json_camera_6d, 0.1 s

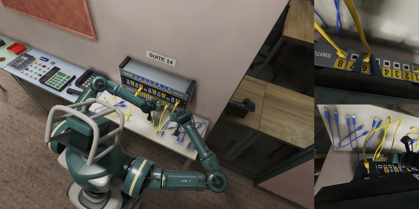R 121 77 1059, -1 8 100, -100 -7 -1, 14. L 0 -6 1276, 29 -11 95, -90 -38 23, 22. Base. Camera 1929, 4 -59 -81
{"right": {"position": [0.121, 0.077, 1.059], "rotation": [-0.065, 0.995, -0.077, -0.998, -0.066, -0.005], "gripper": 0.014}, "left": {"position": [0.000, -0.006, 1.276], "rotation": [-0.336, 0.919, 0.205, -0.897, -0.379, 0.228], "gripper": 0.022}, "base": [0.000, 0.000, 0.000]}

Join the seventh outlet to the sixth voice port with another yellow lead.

{"right": {"position": [0.121, 0.078, 1.059], "rotation": [-0.065, 0.995, -0.078, -0.998, -0.065, -0.005], "gripper": 0.000}, "left": {"position": [-0.002, -0.008, 1.265], "rotation": [-0.337, 0.919, 0.206, -0.896, -0.380, 0.229], "gripper": 0.022}, "base": [0.000, 0.000, 0.000]}
